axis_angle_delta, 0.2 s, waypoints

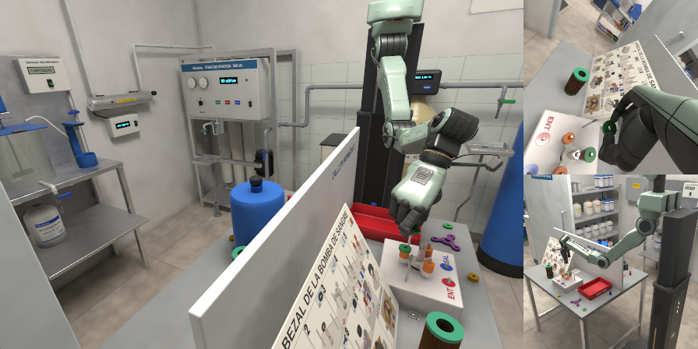R 750 155 191, -11 -7 -99, 90 -42 -7, 12, tips 23 34 129, 24 77 130, 8 54 78, -13 51 69. Base. Camera 1379 107 576, -80 -46 -38, -48 88 -5

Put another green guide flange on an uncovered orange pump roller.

position: -0.5 3.3 -3.3; rotation: 0.43 -0.62 -0.66 6.1; gripper: 0.0; thumb: 0.0 0.2 -0.1; index: 0.0 -0.3 -0.1; middle: 0.0 -0.1 0.1; ring: 0.0 0.0 0.0
base: 0.0 0.0 0.0
